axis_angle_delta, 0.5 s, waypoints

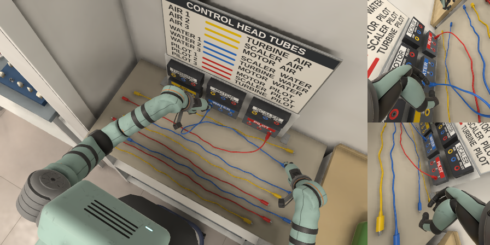R 475 -332 79, 12 -18 -98, 80 60 -1, 8, tips 14 25 90, 15 54 91, 6 37 62. L 534 60 118, 13 11 -99, -67 74 -1, 8, tips 15 -25 90, 15 -54 92, 5 -37 62. Base. Camera 99 -122 1130, 34 19 -92, 47 -88 -1

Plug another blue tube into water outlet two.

right position: -2.1 -3.6 -2.2; rotation: -0.06 -0.02 -1.00 33.9; thumb: 0.0 0.0 0.0; index: -0.1 0.0 0.0; middle: 0.0 0.0 0.0
left position: -0.2 3.2 0.0; rotation: -0.02 0.03 1.00 22.7; gripper: 0.8; thumb: 0.0 0.0 0.0; index: 0.0 -0.1 0.0; middle: 0.0 0.0 0.0
base: 0.0 0.0 0.0
